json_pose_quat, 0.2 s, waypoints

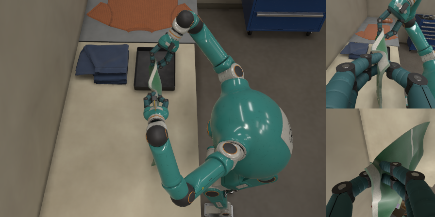R 449 -35 491, 48 40 -78, -83 -9 -55, 0, tips 0 -10 147, 12 6 148, -12 6 147. L 412 187 550, 17 -93 -33, -98 -18 1, 0, tips 0 8 146, 12 -5 147, -12 -6 148. Base. Camera 265 1017 1651, 8 -58 -81, -99 -14 0
{"right": {"position": [0.449, -0.035, 0.491], "rotation": [0.324, -0.736, 0.591, -0.065], "gripper": 0.000, "thumb": [0.000, -0.010, 0.147], "index": [0.012, 0.006, 0.148], "middle": [-0.012, 0.006, 0.147]}, "left": {"position": [0.412, 0.187, 0.550], "rotation": [0.371, 0.630, -0.520, 0.443], "gripper": 0.000, "thumb": [0.000, 0.008, 0.146], "index": [0.012, -0.005, 0.147], "middle": [-0.012, -0.006, 0.148]}, "base": [0.000, 0.000, 0.000]}

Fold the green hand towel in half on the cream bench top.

{"right": {"position": [0.448, -0.037, 0.502], "rotation": [0.322, -0.727, 0.594, -0.122], "thumb": [0.000, 0.007, 0.139], "index": [0.012, -0.009, 0.141], "middle": [-0.012, -0.005, 0.142]}, "left": {"position": [0.412, 0.193, 0.540], "rotation": [0.360, 0.638, -0.515, 0.445], "thumb": [0.000, -0.008, 0.139], "index": [0.012, 0.006, 0.142], "middle": [-0.012, 0.008, 0.142]}}
